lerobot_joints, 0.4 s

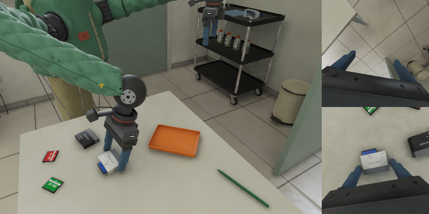R joints -44 129 23 96 102 -79 -36, 745 -597 19, -17 -33 -93, -89 46 0, 84. L joints 106 20 -90 80 -76 97 -118, 851 -30 214, 0 0 -100, 0 100 0, 110. Torso joints 514. Camera 1071 -914 498, -38 72 -58, 90 44 -3
{"right_j1.pos": -44.3, "right_j2.pos": 128.7, "right_j3.pos": 22.9, "right_j4.pos": 95.6, "right_j5.pos": 102.2, "right_j6.pos": -78.9, "right_j7.pos": -36.4, "right_grip.pos": 76, "left_j1.pos": 106.0, "left_j2.pos": 19.8, "left_j3.pos": -90.3, "left_j4.pos": 80.5, "left_j5.pos": -76.3, "left_j6.pos": 97.2, "left_j7.pos": -118.5, "left_grip.pos": 100, "t1.pos": 513.6}

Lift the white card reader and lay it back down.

{"right_j1.pos": -44.3, "right_j2.pos": 128.7, "right_j3.pos": 23.0, "right_j4.pos": 95.5, "right_j5.pos": 102.2, "right_j6.pos": -78.9, "right_j7.pos": -36.6, "right_grip.pos": 41, "left_j1.pos": 106.0, "left_j2.pos": 19.7, "left_j3.pos": -90.3, "left_j4.pos": 80.4, "left_j5.pos": -76.3, "left_j6.pos": 97.2, "left_j7.pos": -118.5, "left_grip.pos": 100, "t1.pos": 513.5}
